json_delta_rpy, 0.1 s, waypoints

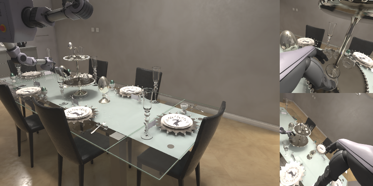R 216 -313 809, 0 0 -100, 100 0 0, 96, tips 15 -12 123, 26 105 124, 5 106 125, -16 106 122, -40 102 103. L 619 129 218, 17 -71 -69, -97 -23 0, 66, tips 15 -7 125, 24 -87 125, 5 -87 125, -11 -40 66, -27 -38 59. Base. Camera -1013 -1297 791, 87 34 -35, 36 -93 0

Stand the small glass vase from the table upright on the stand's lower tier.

{"right": {"position": {"x": -0.5, "y": -0.6, "z": 0.0}}, "left": {"position": {"x": -7.6, "y": 31.5, "z": 28.0}, "rotation": {"roll": 0.4, "pitch": 0.2, "yaw": 0.0}, "thumb": {"thumb_x": 0.1, "thumb_y": 0.4, "thumb_z": 0.0}, "index": {"index_x": -0.3, "index_y": -0.3, "index_z": 0.0}, "middle": {"middle_x": 0.0, "middle_y": -0.3, "middle_z": 0.0}, "ring": {"ring_x": -0.2, "ring_y": 0.2, "ring_z": -1.0}, "little": {"little_x": -0.2, "little_y": 0.1, "little_z": -0.6}}, "base": {"forward": -0.2, "left": -0.2, "turn_left": 0.0}}
